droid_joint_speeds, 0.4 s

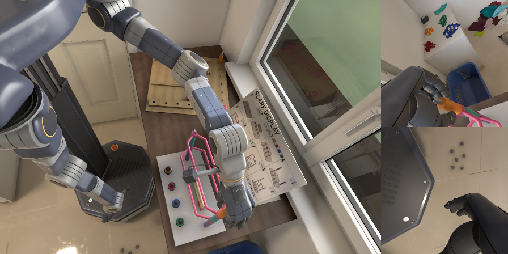R joints 70 0 -67 17 -14 -38 30, 66 -225 463, -81 12 -58, 50 -38 -78, 96, tips 15 -12 123, 21 106 124, 4 106 125, -13 107 122, -28 104 102. L joints -20 77 -59 46 53 -65 7, 558 -231 1044, 1 0 -100, -62 79 -1, 25, tips 16 -26 124, 21 -67 126, 4 -66 125, -13 -62 122, -28 -63 109. Torso joints 635. Base. Camera 418 -371 1656, -1 53 -85, 97 22 12

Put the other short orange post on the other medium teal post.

[-0.01, 0.00, 0.00, 0.00, 0.01, 0.00, 0.00, 0.00, 0.000, 0.000, 0.000, 0.000, 0.000, 0.000, 0.000, 0.000, 0.000, 0.000, 0.000, 0.000, 0.000, 0.000, 0.000, 0.00, 0.01, 0.01, 0.00, 0.00, -0.01, 0.00, 0.70, -0.003, 0.000, 0.000, 0.000, 0.000, 0.000, 0.000, 0.000, 0.000, 0.000, -0.009, 0.000, 0.003, -0.008, 0.000, 0.000, 0.000, 0.000, 0.000]
